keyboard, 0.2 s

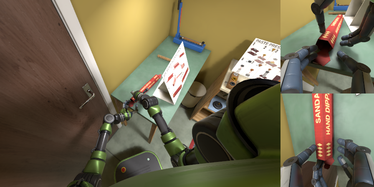R -23 795 469, -13 89 43, 74 38 -56, 53, tips 0 -36 145, 12 34 147, -12 34 146. L -62 821 428, 34 36 87, 91 11 -40, 50, tips 0 34 145, 12 -33 147, -12 -33 146. Base. Head -20 57. Camera 1660, 0 84 54, 100 0 0

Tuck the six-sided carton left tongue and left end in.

R> x15 thumb 0 1 0 L> x1
